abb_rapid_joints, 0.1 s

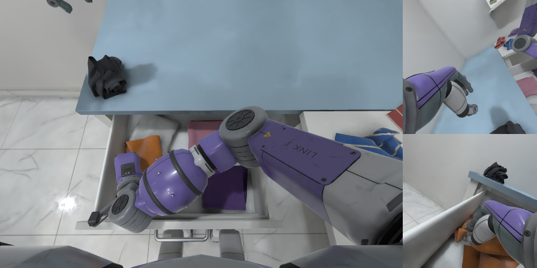R joints 73 -14 -123 92 -6 -86 121, 252 241 696, 14 29 -95, 95 24 21, 2, tips 15 35 125, 21 51 126, 4 52 126, -13 48 122. L joints 87 64 -38 95 114 -75 -45, 511 241 1043, 9 -24 -97, -33 91 -26, 31, tips 15 -24 124, 21 -70 125, 4 -70 125, -12 -70 122. Torso joints 398. Base. Head 0 69. Camera 153 0 1251, 36 0 -93, 0 -100 0
T_ROB_R: MoveAbsJ [73.4,-13.8,-122.8,91.9,-6.4,-86.5,120.9], vmax, fine, tool0;
T_ROB_R: g_MoveTo 1.9;
T_ROB_R: Set_thumb [15.0,34.8,125.3];
T_ROB_R: Set_index [20.6,51.4,125.9];
T_ROB_R: Set_middle [3.7,52.1,125.9];
T_ROB_R: Set_ring [-12.9,48.5,122.1];
T_ROB_L: MoveAbsJ [86.5,63.8,-38.1,95.1,114.2,-75.4,-44.8], vmax, fine, tool0;
T_ROB_L: g_MoveTo 30.7;
T_ROB_L: Set_thumb [15.0,-24.1,123.9];
T_ROB_L: Set_index [20.8,-69.7,125.1];
T_ROB_L: Set_middle [3.9,-69.8,124.9];
T_ROB_L: Set_ring [-12.3,-70.1,121.9];
Set_torso [398.2];
Set_base [0.0,0.0,0.0];
Set_head [-0.1,68.8];

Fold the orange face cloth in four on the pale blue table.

T_ROB_R: MoveAbsJ [73.4,-13.8,-122.7,92.0,-6.4,-86.5,120.9], vmax, fine, tool0;
T_ROB_R: g_MoveTo 0.0;
T_ROB_R: Set_thumb [19.1,71.6,107.6];
T_ROB_R: Set_index [18.9,29.7,116.1];
T_ROB_R: Set_middle [4.9,41.0,120.2];
T_ROB_R: Set_ring [-12.5,46.7,121.4];
T_ROB_L: g_MoveTo 30.6;
T_ROB_L: Set_thumb [15.0,-24.2,123.9];
T_ROB_L: Set_ring [-12.2,-69.3,121.5];
